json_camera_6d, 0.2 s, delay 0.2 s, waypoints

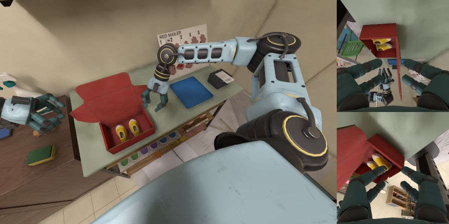R -71 -32 513, -32 75 58, 92 40 -1, 35, tips 19 -26 131, 19 25 130, -19 25 130, -19 -25 130. L -386 10 421, 59 16 79, -45 -75 49, 36, tips 19 26 111, 19 -26 111, -19 -26 111, -19 26 111. Base. Head -32 56. Camera 578, 3 -56 -82
{"right": {"position": [-0.071, -0.032, 0.513], "rotation": [0.239, -0.528, 0.815, 0.917, 0.399, -0.010], "gripper": 0.035, "thumb": [0.019, -0.026, 0.131], "index": [0.019, 0.025, 0.130], "middle": [-0.019, 0.025, 0.130], "ring": [-0.019, -0.025, 0.130]}, "left": {"position": [-0.386, 0.010, 0.421], "rotation": [-0.670, 0.642, 0.373, -0.448, -0.750, 0.486], "gripper": 0.036, "thumb": [0.019, 0.026, 0.111], "index": [0.019, -0.026, 0.111], "middle": [-0.019, -0.026, 0.111], "ring": [-0.019, 0.026, 0.111]}, "base": [0.000, 0.000, 0.000], "head": [-0.553, 0.979]}

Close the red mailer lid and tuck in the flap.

{"right": {"position": [-0.080, -0.133, 0.526], "rotation": [0.568, 0.027, 0.822, 0.578, 0.699, -0.422], "gripper": 0.040, "thumb": [0.019, -0.028, 0.131], "index": [0.019, 0.029, 0.131], "middle": [-0.019, 0.028, 0.131], "ring": [-0.019, -0.028, 0.131]}, "left": {"position": [-0.388, 0.004, 0.425], "rotation": [-0.622, 0.689, 0.372, -0.505, -0.717, 0.481], "gripper": 0.036, "thumb": [0.019, 0.026, 0.111], "index": [0.019, -0.026, 0.111], "middle": [-0.019, -0.026, 0.111], "ring": [-0.019, 0.026, 0.111]}, "base": [0.000, 0.000, 0.000], "head": [-0.550, 0.980]}
